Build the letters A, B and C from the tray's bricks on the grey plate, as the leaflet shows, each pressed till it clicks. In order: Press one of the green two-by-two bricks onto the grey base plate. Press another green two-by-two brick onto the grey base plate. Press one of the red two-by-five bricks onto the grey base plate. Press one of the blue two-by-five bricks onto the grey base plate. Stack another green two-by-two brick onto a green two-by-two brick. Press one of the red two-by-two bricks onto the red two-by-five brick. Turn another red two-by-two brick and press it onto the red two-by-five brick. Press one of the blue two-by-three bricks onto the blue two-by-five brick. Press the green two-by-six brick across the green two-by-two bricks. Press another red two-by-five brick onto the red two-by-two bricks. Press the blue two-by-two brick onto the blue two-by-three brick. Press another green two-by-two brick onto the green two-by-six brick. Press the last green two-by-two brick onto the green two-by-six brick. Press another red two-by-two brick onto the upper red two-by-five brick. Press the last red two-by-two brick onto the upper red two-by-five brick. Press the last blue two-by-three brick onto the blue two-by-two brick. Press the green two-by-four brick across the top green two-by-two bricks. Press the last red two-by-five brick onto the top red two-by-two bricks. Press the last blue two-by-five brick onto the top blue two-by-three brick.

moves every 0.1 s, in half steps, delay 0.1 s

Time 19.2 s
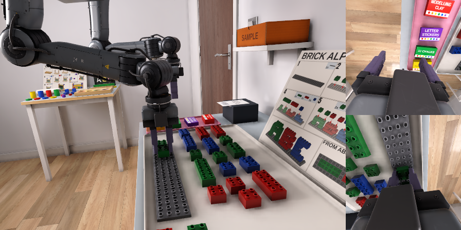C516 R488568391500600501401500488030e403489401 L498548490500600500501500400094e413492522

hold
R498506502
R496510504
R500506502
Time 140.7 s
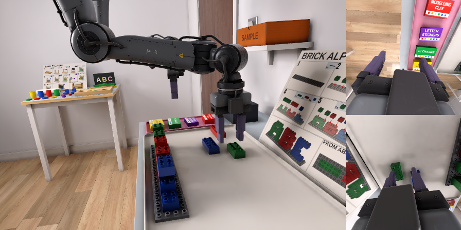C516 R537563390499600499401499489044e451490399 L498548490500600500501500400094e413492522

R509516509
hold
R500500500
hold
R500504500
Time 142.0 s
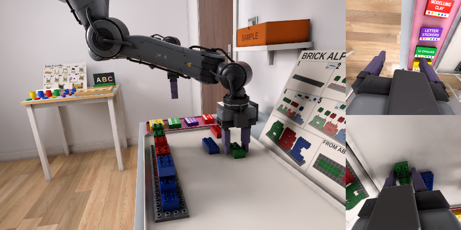C516 R540573393500600500401500489044e458487403 L498548490500600500501500400094e413492522

hold
hold
hold
hold
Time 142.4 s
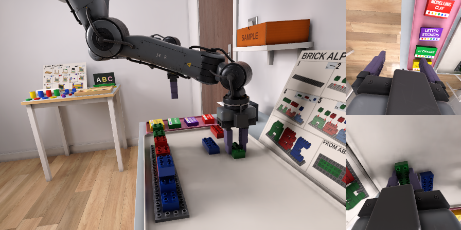C516 R540573393500600500401500489031e458487403 L498548490500600500501500400094e413492522

hold
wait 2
R498482498
R490462499
R464448502498498500500
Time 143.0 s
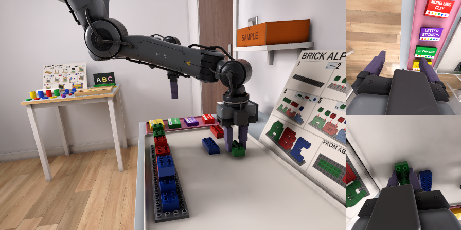C516 R540570393500600500401501489030e457488403 L498548490500600500501500400094e413492522

R436444505
R415454510500498502500
R405464511
R402470509
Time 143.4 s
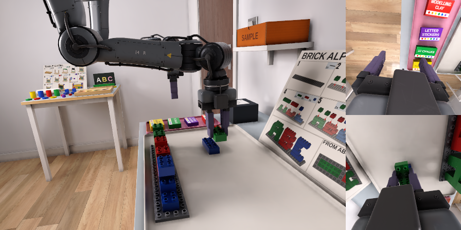C516 R528560395501600499401500488030e441492398 L498548490500600500501500400094e413492522

R402470509
R402470509500498502500
R404472509e408488454
R404474509e410482456
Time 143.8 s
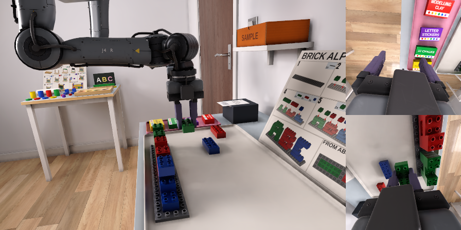C516 R503552397500600500401500487030e421493387 L498548490500600500501500400094e413492522

R406478509e421478459
R432494506e441482480
R460512504500498500500e462490506
R484512504e483496510
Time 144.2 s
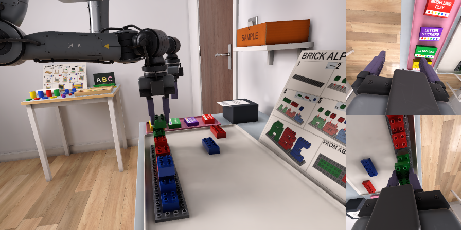C516 R487548398500600500401500487030e404488380 L498548490500600500501500400094e413492522

Re496500502
hold
R500500498
hold
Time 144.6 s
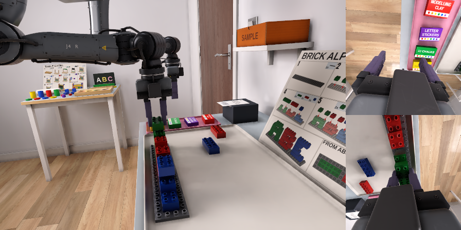C516 R485550399500600500401500486030e401488381 L498548490500600500501500400094e413492522

R502506500
R504510500
R500506500
R494504501
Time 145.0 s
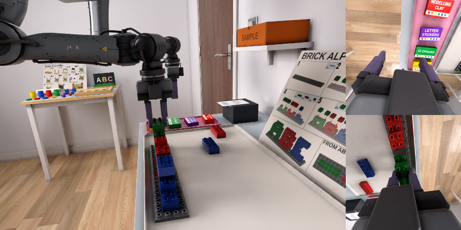C516 R485551399500600500401500486030e401488382 L498548490500600500501500400094e413492522

R500504502
R504504504
hold
R498506500
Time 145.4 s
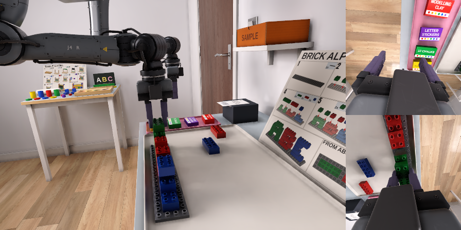C516 R485551399500600500401500486030e402488383 L498548490500600500501500400094e413492522

R496514498
R494520499
hold
R494516499
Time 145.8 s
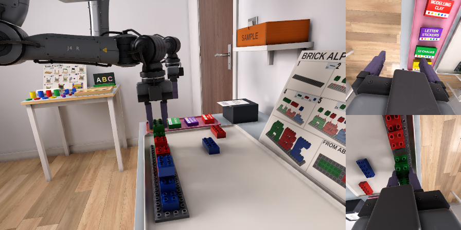C516 R485552399500600500401500486030e401488384 L498548490500600500501500400094e413492522

hold
hold
R496508500
R498502500500500502514
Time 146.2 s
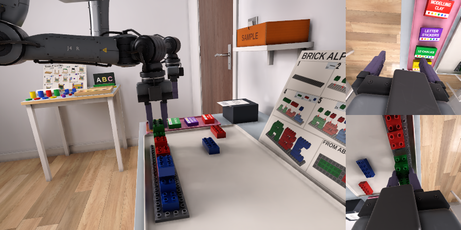C516 R485552399500600500401500486030e401488385 L498548490500600500501500400094e413492522

R500500500
hold
R500500500500500500500
R500500500
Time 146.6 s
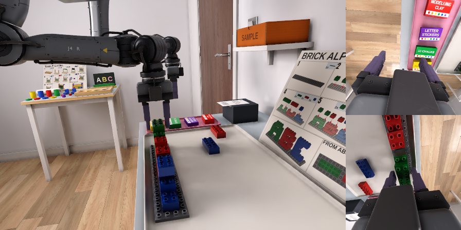C516 R485552399500600500401500486044e401488384 L498548490500600500501500400094e413492522

hold
hold
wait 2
Re488496503
hold
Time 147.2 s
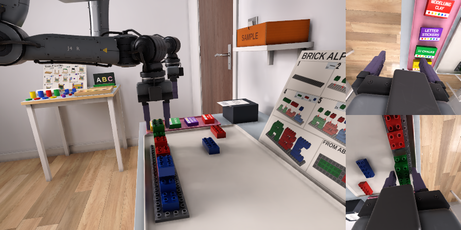C516 R485552399500600500401500486044e401488384 L498548490500600500501500400094e413492522

R498498500e487496506
R500484500e488494497
R500466500e494494481
R502440500e505496459
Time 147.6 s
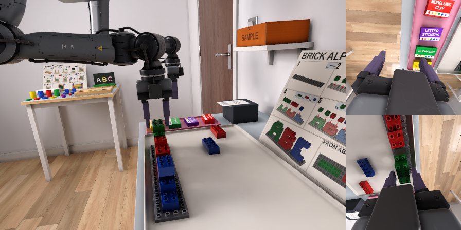C516 R485550399500600500401500486044e398487384 L498548490500600500501500400094e413492522

R509422505e518498448
R532450520e547510471
R561496541500502500500e571522506
R574526554
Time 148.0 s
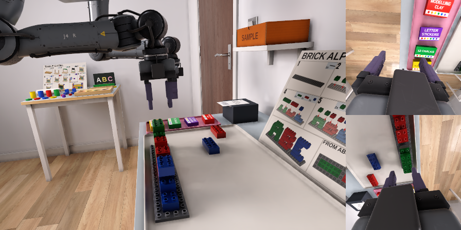C516 R488538401500600500401500486044e403487376 L498548490500600500501500400094e413492522

R576534554
R574536550
R574536550
R574536552
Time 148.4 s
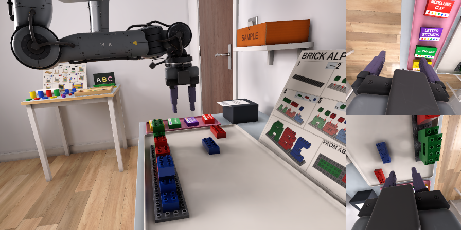C516 R507546414500600500401500487044e421492383 L498548490500600500501500400094e413492522

R574536552500502500500
R574538550
R574538550
R570542547
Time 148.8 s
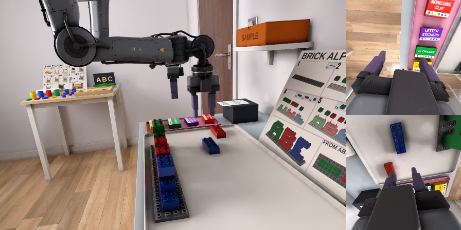C516 R524554425499600499401499488044e438493395 L498548490500600500501500400094e413492522

R563546543
R539546528502502498500
R513540511
R500526498
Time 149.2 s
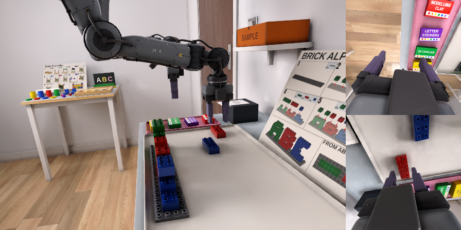C516 R535563433500600500401500489044e452489407 L498548490500600500501500400094e413492522

hold
hold
R500500500
R498504500
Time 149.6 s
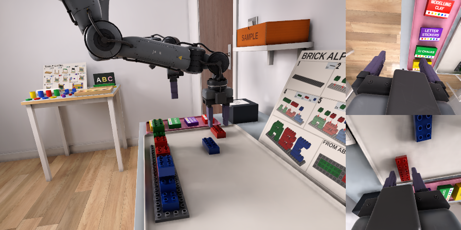C516 R535566433500600500401500489044e452488408 L498548490500600500501500400094e413492522

R498518500
R500532500
R500530500
R500520500
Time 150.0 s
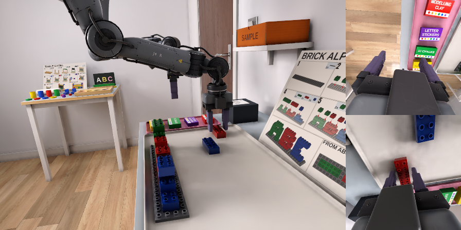C516 R535570433500600500401500489044e453488409 L498548490500600500501500400094e413492522

R500510500
hold
hold
R500500500498500500472
hold
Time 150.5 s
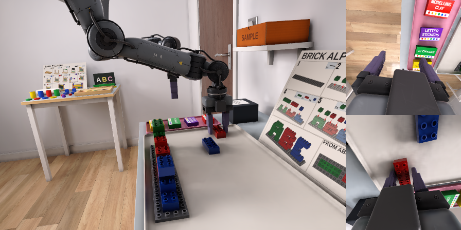C516 R535573433500600500401500489044e454488410 L498548490500600500501500400094e413492522

hold
hold
hold
hold
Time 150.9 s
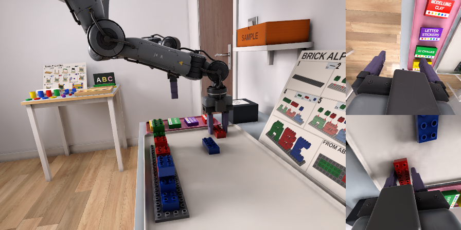C516 R535573433500600499401500489035e454487410 L498548490500600500501500400094e413492522

hold
hold
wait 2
R498482496
R493460489
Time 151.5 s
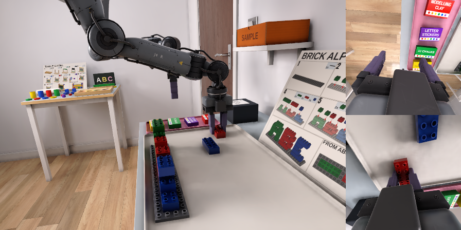C516 R535572433500600499401500489030e454488410 L498548490500600500501500400094e413492522

R476448468
R460444448
R446452432500498502500
R441464424
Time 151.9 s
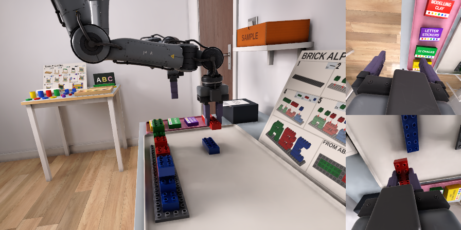C516 R528561424500600500401500489030e445491403 L498548490500600500501500400094e413492522

R439470422
R439470422500500500500
R439470420
R439470420
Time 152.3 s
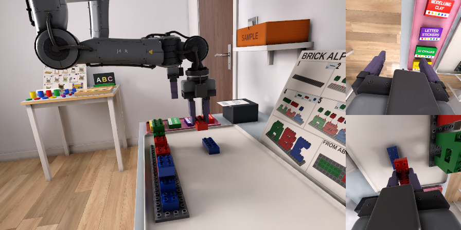C516 R515553407500600500401500488030e429493392 L498548490500600500501500400094e413492522

R441470422
R441470424500498500500
R441470422
R439474422e441488513
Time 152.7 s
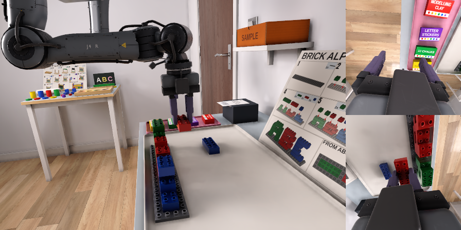C516 R501546390501600500401501487030e414492388 L498548490500600500501500400094e413492522

R441490426498500502500e451488526
R448510433e464490536
R467528457e481494532
R486536483e496498523
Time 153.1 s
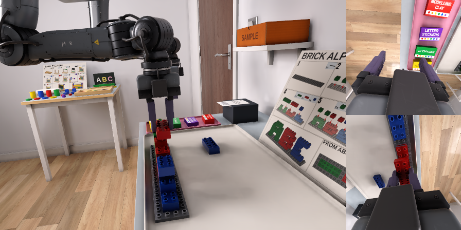C516 R489546374500600500401500487030e403489394 L498548490500600500501500400094e413492522

R498524496e501500508
R502508500500498500500e502500502
Re502500500
hold
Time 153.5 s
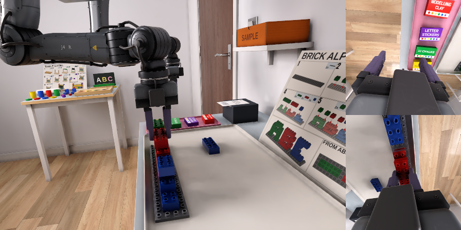C516 R488550373500600500401500486030e402489397 L498548490500600500501500400094e413492522

hold
R500504500
R502504500
R498504502500502500500
R496504502
R500504504
R506506503
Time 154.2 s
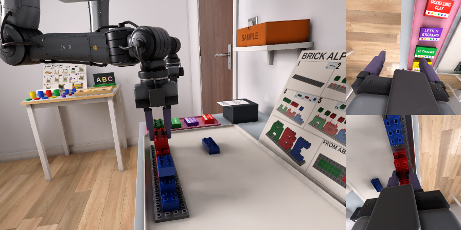C516 R488550373500600500401500487030e402489398 L498548490500600500501500400094e413492522

R504508502
R500512500
R496518500
R494526503
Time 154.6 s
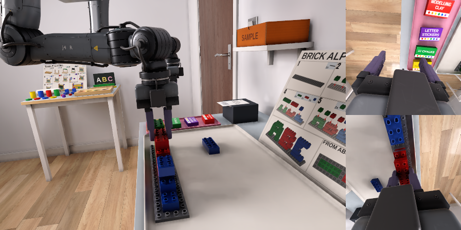C516 R489550373500600500401500487030e403489397 L498548490500600500501500400094e413492522

R494522503500500500500
hold
hold
hold
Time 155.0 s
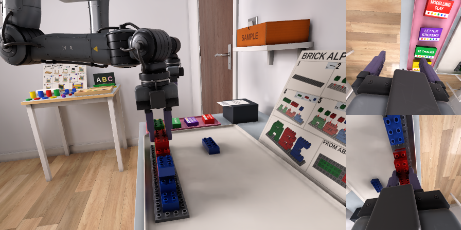C516 R489551373500600500401500487030e402489398 L498548490500600500501500400094e413492522

R496512500
R498504500500500500514
R500502500
hold
hold
